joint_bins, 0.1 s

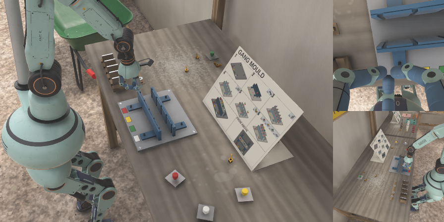R joints 17 -3 138 13 33 107, 294 -71 115, 10 6 -99, -70 -71 -11, 4, tips 0 -11 142, 11 6 140, -6 4 140. Torso joints 256. Base. Camera -124 -1120 1076, 35 62 -70, 87 -49 0

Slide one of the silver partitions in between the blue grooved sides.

109 127 128 118 130 132 53 128 128 128 128 128 128 128 128 128 128 128 128 128
